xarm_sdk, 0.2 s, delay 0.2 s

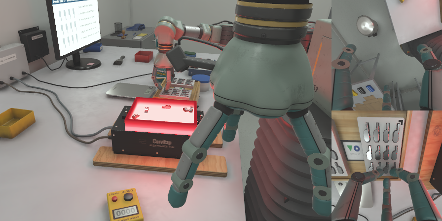R 525 -402 115, 0 2 -100, 62 79 2, 17, tips 0 -17 146, 14 8 147, -14 8 147. L 399 389 326, 0 0 -100, 0 -100 0, 142, tips 0 82 147, 71 -41 147, -71 -41 147. Base. Camera 477 626 517, 4 -89 -45, -100 -5 2
right.set_servo_cartesian([525.4, -402.1, 115.3, 179.0, -0.4, 142.0])
right.set_gripper_position(102)
right.move_thumb(0.0, -16.9, 146.4)
right.move_index(14.1, 8.1, 146.9)
right.move_middle(-14.1, 8.5, 146.9)
left.set_servo_cartesian([398.6, 389.1, 326.5, -180.0, 0.1, 0.0])
left.set_gripper_position(850)
left.move_thumb(0.0, 82.0, 146.6)
left.move_index(71.1, -41.1, 146.5)
left.move_middle(-71.1, -41.0, 146.5)
base.move(0.0, 0.0, 0.0)

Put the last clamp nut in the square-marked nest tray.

right.set_servo_cartesian([514.2, -334.0, 159.9, 176.7, -2.2, 152.9])
right.set_gripper_position(106)
right.move_thumb(0.0, -17.2, 146.4)
right.move_index(14.4, 8.2, 146.9)
right.move_middle(-14.3, 8.8, 146.9)
left.set_servo_cartesian([398.6, 388.8, 326.6, -180.0, 0.1, 0.0])
base.move(0.1, 0.0, 0.0)
